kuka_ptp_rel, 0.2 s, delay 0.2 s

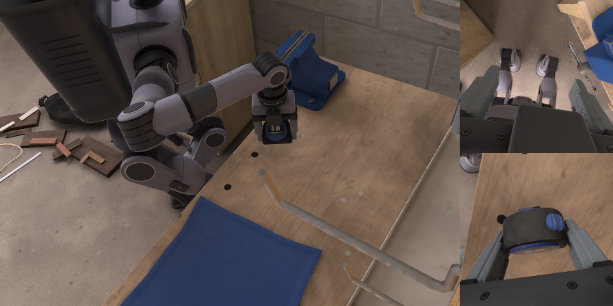R joints 18 114 -8 113 -63 90 -59, 315 -444 83, 2 4 -100, 98 -21 1, 71. L joints 133 3 -102 70 134 -97 65, 404 -3 204, 0 0 -100, 0 -100 0, 94. Torso joints 260. Camera 195 -1254 974, 0 66 -75, 98 -16 -14

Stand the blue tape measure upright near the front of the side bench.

R: PTP_REL {A1 4.02, A2 -3.77, A3 -4.53, A4 -3.52, A5 4.54, A6 4.15, A7 -12.79}
R: GRIP(61.3)
